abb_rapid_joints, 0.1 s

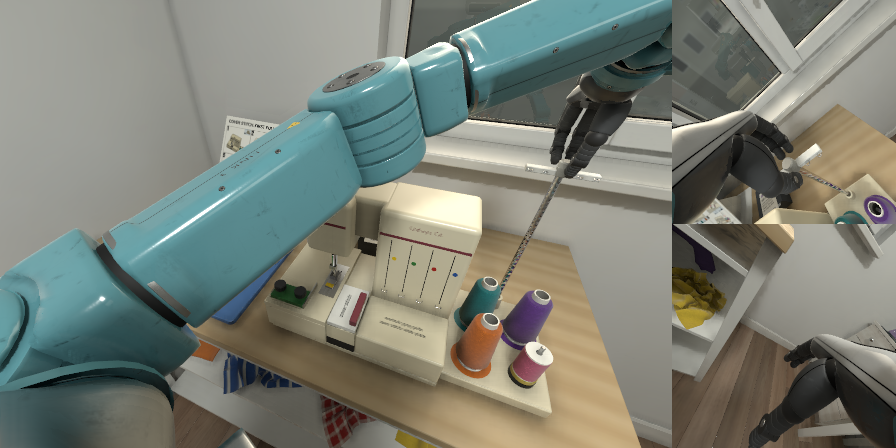R joints -23 38 1 114 20 -43 20, 341 -361 678, 0 0 -100, 100 0 0, 96, tips 15 -12 123, 21 106 124, 4 106 125. L joints 114 1 -75 47 56 -95 62, 664 71 1162, 0 -1 -100, -92 -38 1, 29, tips 15 -24 124, 24 -69 125, 6 -69 125. Torso joints 271. Base. Head 43 37. Camera 147 59 1340, 59 54 -60, 68 -74 0
T_ROB_R: MoveAbsJ [-23.3,37.9,1.1,114.3,20.2,-42.8,20.5], vmax, fine, tool0;
T_ROB_R: g_MoveTo 96.0;
T_ROB_R: Set_thumb [15.0,-12.0,123.1];
T_ROB_R: Set_index [21.2,105.6,124.2];
T_ROB_R: Set_middle [4.0,106.3,125.3];
T_ROB_L: MoveAbsJ [113.9,1.2,-74.5,46.5,56.3,-95.5,61.7], vmax, fine, tool0;
T_ROB_L: g_MoveTo 29.4;
T_ROB_L: Set_thumb [14.9,-24.4,124.1];
T_ROB_L: Set_index [23.8,-68.7,125.4];
T_ROB_L: Set_middle [6.1,-69.0,124.9];
Set_torso [271.2];
Set_base [0.0,0.0,0.0];
Set_head [42.6,36.9];

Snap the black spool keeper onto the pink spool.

T_ROB_L: MoveAbsJ [116.8,-0.2,-73.4,42.3,56.8,-96.4,58.6], vmax, fine, tool0;
T_ROB_L: g_MoveTo 26.4;
T_ROB_L: Set_thumb [14.9,-27.4,124.1];
T_ROB_L: Set_index [23.8,-65.7,125.4];
T_ROB_L: Set_middle [6.1,-67.0,124.9];
